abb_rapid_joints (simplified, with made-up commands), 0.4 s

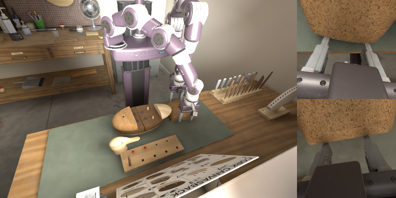R joints -34 69 29 43 0 39 -134, 474 88 48, 0 0 -100, 22 98 0, 60. L joints -15 42 49 100 2 -10 0, 301 128 47, -1 1 -100, -23 -97 0, 60. Torso joints 860. Base. Camera 869 -335 644, -69 32 -65, 39 92 4
T_ROB_R: MoveAbsJ [-33.8,69.3,29.2,42.9,0.3,38.7,-133.8], v10, fine, tool0;
T_ROB_R: g_MoveTo 60.4;
T_ROB_L: MoveAbsJ [-14.7,41.8,49.2,99.7,1.8,-10.4,-0.4], v10, fine, tool0;
T_ROB_L: g_MoveTo 60.2;
Set_torso [859.6];
Set_base [0.0,0.0,0.0];

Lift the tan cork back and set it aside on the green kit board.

T_ROB_R: MoveAbsJ [-34.6,68.1,30.6,44.2,0.3,36.9,-132.9], v20, fine, tool0;
T_ROB_L: MoveAbsJ [-14.3,42.6,48.4,98.1,-0.2,-8.9,1.3], v20, fine, tool0;
Set_base [0.0,0.1,0.0];
